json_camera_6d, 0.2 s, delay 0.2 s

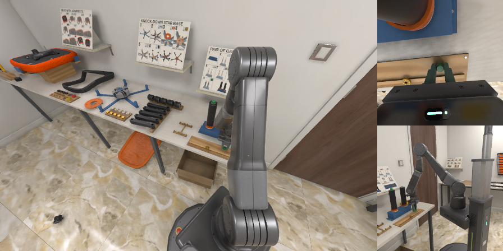R 236 143 861, 0 70 72, 91 30 -30, 19. Base. Camera 744, 0 -70 -72
{"arm": {"position": [0.236, 0.143, 0.861], "rotation": [0.424, -0.647, 0.634, 0.906, 0.304, -0.295], "gripper": 0.019}, "base": [0.000, 0.000, 0.000]}

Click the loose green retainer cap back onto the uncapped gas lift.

{"arm": {"position": [0.237, 0.085, 0.805], "rotation": [0.424, -0.647, 0.633, 0.906, 0.304, -0.296], "gripper": 0.008}, "base": [0.000, 0.000, 0.000]}
